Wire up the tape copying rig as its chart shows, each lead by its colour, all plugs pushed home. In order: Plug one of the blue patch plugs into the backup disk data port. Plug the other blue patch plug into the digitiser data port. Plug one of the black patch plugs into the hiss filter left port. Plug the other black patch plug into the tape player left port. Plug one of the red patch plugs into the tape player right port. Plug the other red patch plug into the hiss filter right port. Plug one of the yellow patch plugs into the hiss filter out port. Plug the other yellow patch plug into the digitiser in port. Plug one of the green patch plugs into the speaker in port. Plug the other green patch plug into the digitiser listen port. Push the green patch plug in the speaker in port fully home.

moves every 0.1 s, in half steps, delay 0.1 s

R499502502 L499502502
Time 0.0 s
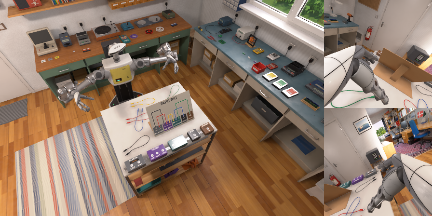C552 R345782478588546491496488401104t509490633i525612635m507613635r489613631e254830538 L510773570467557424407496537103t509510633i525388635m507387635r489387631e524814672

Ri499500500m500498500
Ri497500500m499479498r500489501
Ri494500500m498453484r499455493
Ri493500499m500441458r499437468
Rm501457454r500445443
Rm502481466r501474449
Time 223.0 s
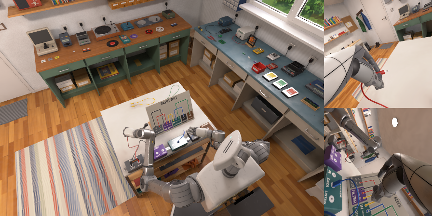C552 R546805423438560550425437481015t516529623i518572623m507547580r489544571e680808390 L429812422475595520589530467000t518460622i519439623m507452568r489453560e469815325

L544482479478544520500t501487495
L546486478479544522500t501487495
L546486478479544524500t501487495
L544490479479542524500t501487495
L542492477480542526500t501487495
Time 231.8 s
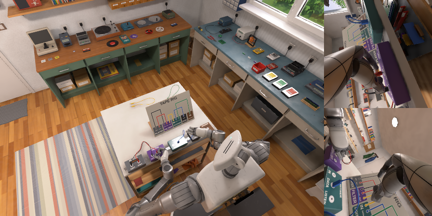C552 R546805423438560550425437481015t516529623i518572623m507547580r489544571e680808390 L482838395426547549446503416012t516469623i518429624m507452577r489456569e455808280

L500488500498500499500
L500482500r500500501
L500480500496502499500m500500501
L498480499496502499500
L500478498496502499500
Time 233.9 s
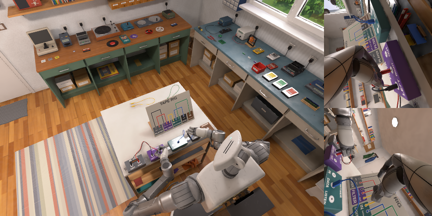C552 R546805423438560550424437481015t516529623i518572623m507547580r489544571e680808390 L482831396428550548445500417000t518459623i519441625m507453580r489457571e452805283

Lt502486495i502510493m500500496r500500497
Lt501488496i501510495r500500497
L500502498t502483493i503515491m500500497r500500497
L500506498t503478489i504520487m500500497r500500497
L501510498t502481491i504517490m500500497r500500497
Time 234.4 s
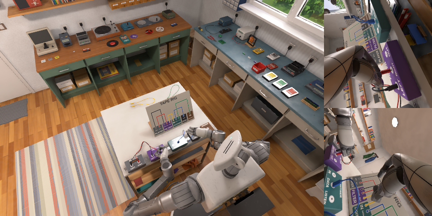C552 R546805423438560550425437481015t516529623i518572623m507547580r489544571e680808390 L482831396428550548445500417000t518457622i519442624m507453576r489456567e452805283

L502514500t502485494i503513493m500500497r500499497
L502516500t502485494m500500497
L500518498t502484494m500499498
L500516498t501488495i502509495
L500518498t501492497i501505497m500500501r500500501
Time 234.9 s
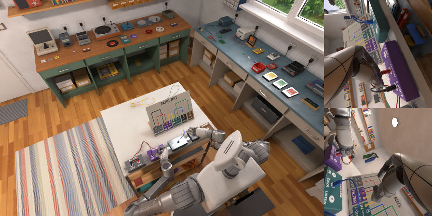C552 R546805423438560550425437481015t516529623i518572623m507547580r489544571e680808390 L483833396428550548445500417000t518457623i520443623m507453571r489455564e453805283

L500522498t501493498i501503498m500500503r500500502
L500526498
Lt501493498m500500503r500501503
hold
hold
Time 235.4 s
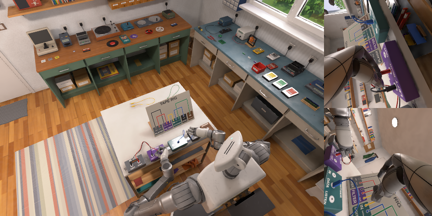C552 R546805422438560550425437481015t516529623i518572623m507547580r489544571e680808390 L483833396427549548445501417000t518458622i520442623m507453575r489456566e453806283

L498522499
L498518499
L500512498
L500508498
L500504498
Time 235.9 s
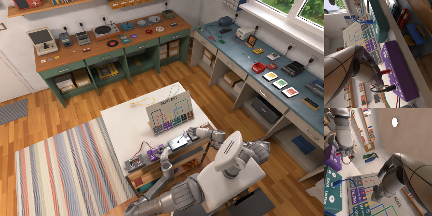C552 R546805423438560550425437481015t516529623i518572623m507547580r489544571e680808391 L483833396428550548445500417000t518458622i520442623m507453575r489456567e453806283

L500500498
hold
L500500500
hold
hold
Lt501495498i500503499m500500501r500500501
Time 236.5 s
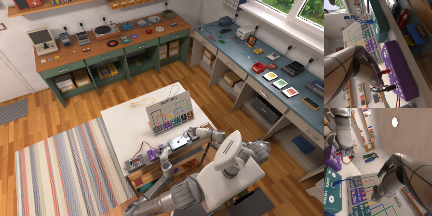C552 R546805423438560550424437481015t516529623i518572623m507547580r489544571e680808390 L483833395428550548445500417000t518457622i520442623m507453575r489456567e453805283

Lt499503499i499496500m500500502r500500502
Lt498511500i498489501m500500502r500500503
Lt498513500i498487501m500500502r500500503
Lt498511500i498489500m500500502
L501498498t499505500i499495500m500500502
Lm500500502
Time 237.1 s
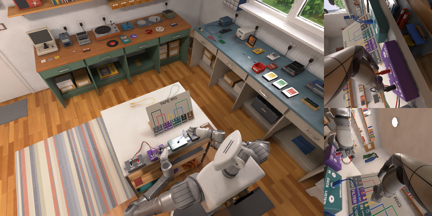C552 R546805423438560550424437481015t516529623i518572623m507547580r489544571e680808390 L482833396428550548445500417013t516470622i518428624m507453578r489456571e453805283

hold
R506490507494500500500 L510492491
R514474521484498500500 L530480478502500500500
R523452542472496503500 L529456474505500488500e498496490
R534432562460494504500 L506426482511500468500
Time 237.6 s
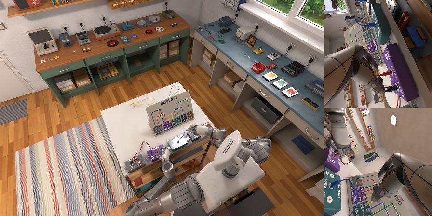C552 R548800427437565543425435487015t516529623i518572623m507547580r489544571e683801398 L487829392429552549445503417014t516471622i517427624m507453580r489456571e453806281

R539418573451496502500 L476412494513500453500
R537414575447502501500 L454414505512498448500
R536414571449510501500 L446416514511496446500
R536416569451518502500 L449414517511492446500
R536424563455524503500 L453416518510488448500e465440492
